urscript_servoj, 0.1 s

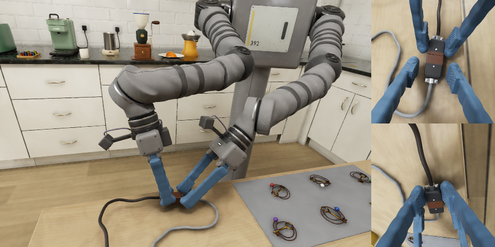R joints 68 -15 79 72 -9 -117 -118, 643 -354 831, 21 30 -93, -94 -18 -28, 25. L joints 66 -18 -83 36 -114 42 -49, 636 -307 827, 30 -63 -72, -95 -17 -25, 44. Camera 1014 -329 1200, -90 2 -44, 0 100 6
servoj([1.1870, -0.2687, 1.3833, 1.2623, -0.1496, -2.0461, -2.0643]) # right
rq_move(204) # right
servoj([1.1462, -0.3147, -1.4549, 0.6208, -1.9944, 0.7321, -0.8501]) # left
rq_move(165) # left

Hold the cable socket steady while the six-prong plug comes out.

servoj([1.1875, -0.2677, 1.3838, 1.2612, -0.1490, -2.0468, -2.0650]) # right
rq_move(255) # right
servoj([1.1388, -0.3183, -1.4508, 0.6122, -1.9909, 0.7171, -0.8577]) # left
